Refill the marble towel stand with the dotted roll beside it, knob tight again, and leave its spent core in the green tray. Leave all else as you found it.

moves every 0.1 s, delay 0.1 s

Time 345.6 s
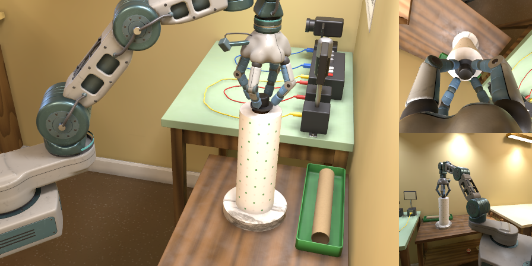C530 R538617501500600500541500591043t500469657i531500657m500531658r469500657e469571491

R500500500500441500500
R499500500500440500500t500505500i496500500m500495500r504500500
R500500500500440500500
R500500500500446500500i496500500m500495500
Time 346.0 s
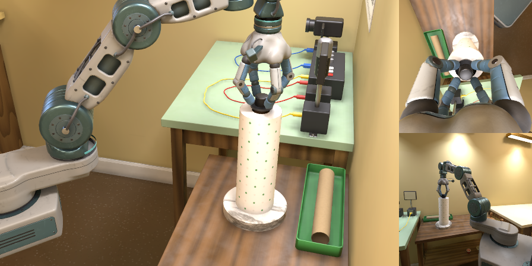C530 R538618501500600500456500590039t500471657i529500657m500529658r471500657e469569489

R500499500500469500500t500505500i496500500m500495500r504500500
R500499500500498500500i496500500m500495500e500502503
R500500500500528500500t500505500i496500500m500495499r504500500e499503506
R500500501500550500500t500499500i496500500m500499499r504500500
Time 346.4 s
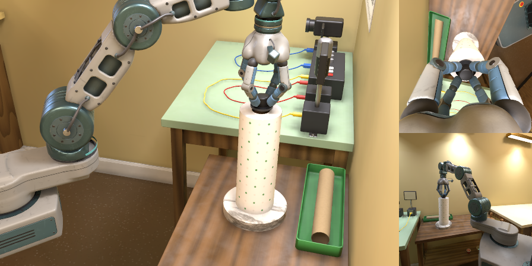C530 R538617501500600500432500573030t500476658i525500657m500525658r475500657e469569488

R500501500500559500500t500499500i501500500
R500501500500561500500t500503499i497500499m500495499r501500500
R500501500500561500500t500509497i489500495m500488495r509500496
R500500500500561500500t500513494i482500491m500482492r516500492e501505507
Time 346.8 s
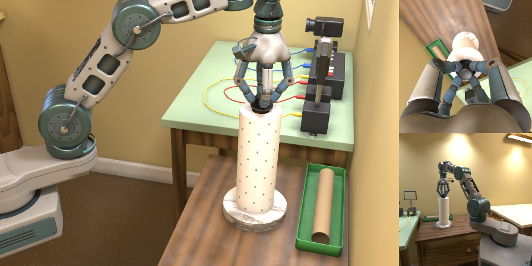C530 R538618501500600500510500599029t500476658i525500658m500524658r477500657e468570490

R500500500500561500500t500514493i480500490m500480490r518500490
R500500500500560500500t500513494r517500492
R500500500500560500500i481500491
R500500501500561500500
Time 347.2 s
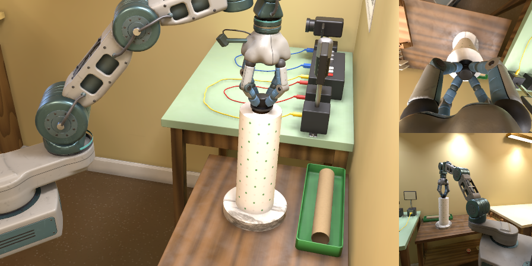C530 R538618501500600500584500555026t500477657i524500657m500523657r478500656e468571492

R500500501500561500500
R501500501500560500500
R501500500500560500500
R501500500501561500500
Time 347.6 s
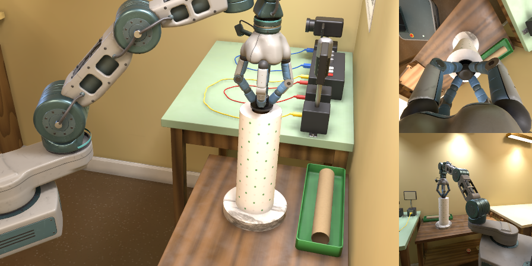C530 R538618501500600499595500470026t500477657i523500657m500523657r478500657e469573493

R501500500501561500500e502506504
R501500500500561500500
R501500501500561500500
R501500500500561499500
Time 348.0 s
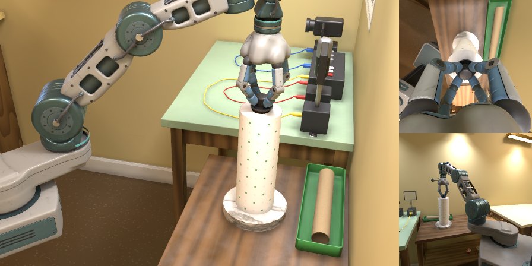C530 R537618501499600500536500407026t500477657i523500657m500523657r478500657e470575494

R501500500500561499500e501507504
R501500500500560500500
R501500500500560500500
R501500500500557500500
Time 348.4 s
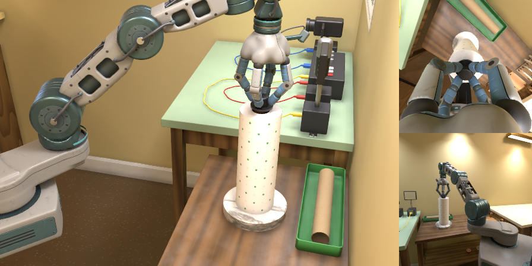C530 R537618501500600500450500413026t500477657i523500657m500523657r478500657e470577496

R501500500500537500500
hold
hold
hold
